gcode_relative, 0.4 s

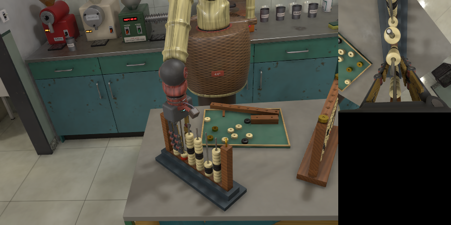R 732 -161 115, -1 1 -100, 70 -72 -1, 35. Base. Camera 1549 -78 781, -83 -12 -54, -6 99 -12

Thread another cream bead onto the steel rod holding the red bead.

G91 G1 X0.5 Y0.0 Z31.6
